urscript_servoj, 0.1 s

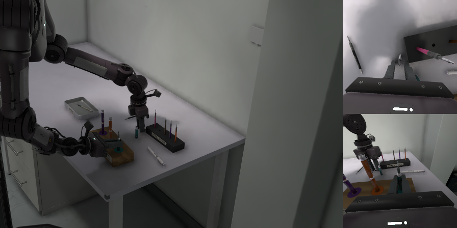R joints -6 8 -69 59 51 16 -151, 374 30 75, 92 33 -21, 34 -94 0, 9. L joints 12 12 -13 61 -27 -62 44, 493 229 16, 10 2 -100, 15 -99 0, 25. Torso joints 899. Base. Camera 204 -1386 998, 22 85 -48, 97 -22 6
servoj([-0.0960, 0.1349, -1.2002, 1.0305, 0.8916, 0.2831, -2.6322]) # right
rq_move(233) # right
servoj([0.2123, 0.2099, -0.2275, 1.0638, -0.4673, -1.0868, 0.7765]) # left
rq_move(198) # left
set_torso([0.899])
set_base([0.000, 0.000, 0.0000])

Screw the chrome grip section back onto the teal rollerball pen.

servoj([-0.0960, 0.1351, -1.2004, 1.0311, 0.8899, 0.2835, -2.6307]) # right
rq_move(255) # right
servoj([0.2201, 0.2092, -0.2327, 1.0458, -0.4609, -1.0765, 0.7723]) # left
set_base([0.000, 0.000, 0.0004])
